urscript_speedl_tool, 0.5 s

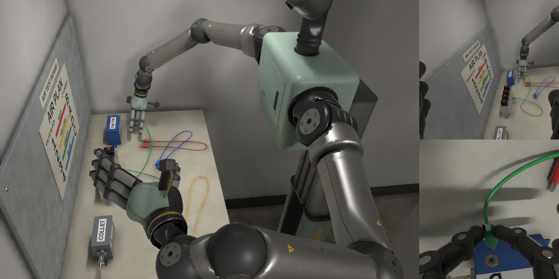R -309 1006 1349, -22 96 -15, 21 -10 -97, 8, tips 0 -14 144, 23 78 145, 0 11 146, -23 79 145. L -111 455 470, -42 10 90, 87 34 36, 126, tips 0 76 145, 23 -74 147, 0 -74 147, -23 -74 147. Base. Camera 1939, 3 63 78, 100 -5 0

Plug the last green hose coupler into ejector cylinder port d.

speedl(in_tool([-0.009, -0.001, 0.006, 0.00, 0.00, 0.00]), a=5) # right
rq_move(255) # right
set_thumb([0.000, 0.000, 0.000]) # right
set_index([0.000, 0.000, 0.000]) # right
set_middle([0.000, 0.000, 0.000]) # right
set_ring([0.000, 0.000, 0.000]) # right
speedl(in_tool([0.001, 0.001, -0.002, 0.00, 0.00, 0.00]), a=5) # left
rq_move(0) # left
set_thumb([0.000, 0.000, 0.000]) # left
set_index([0.000, 0.000, 0.000]) # left
set_middle([0.000, 0.000, 0.000]) # left
set_ring([0.000, 0.000, 0.000]) # left
set_base([0.000, 0.000, 0.000])
